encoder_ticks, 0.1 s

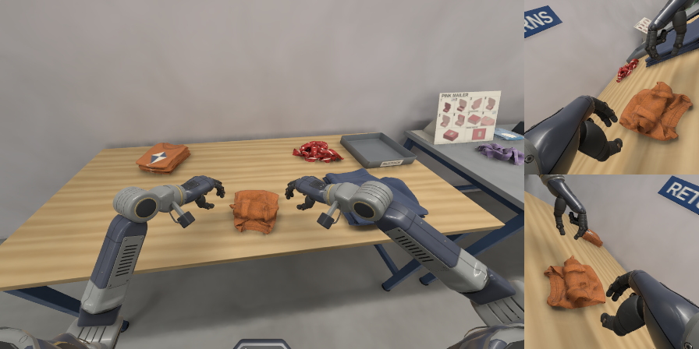R joints 62 63 -82 114 61 -49 7, 503 -110 945, 29 23 -93, 71 60 37, 30, tips 15 24 124, 23 69 125, 6 69 125, -10 40 66, -21 39 59. L joints 54 36 -53 114 50 -73 -11, 509 155 945, 32 -20 -93, -77 52 -38, 29, tips 15 -25 124, 24 -69 125, 6 -69 125, -10 -40 66, -22 -39 60. Torso joints 516. Base. Head 0 40. Camera 117 -1 1386, 76 0 -65, 0 -100 0
2756,2769,1120,3342,2742,1492,2128,30,15,24,124,23,69,125,6,69,125,-10,40,66,-21,39,59,2665,2458,1447,3349,2622,1217,1920,29,15,-25,124,24,-69,125,6,-69,125,-10,-40,66,-22,-39,60,516,0,0,2048,2047,2505

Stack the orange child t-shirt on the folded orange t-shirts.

2685,2859,1171,3249,2873,1433,2070,29,15,24,124,23,70,125,6,69,125,-10,40,65,-21,39,60,2600,2585,1480,3260,2690,1161,1943,29,15,-24,124,24,-69,126,7,-69,126,-10,-40,66,-21,-39,60,516,0,0,2048,2047,2505
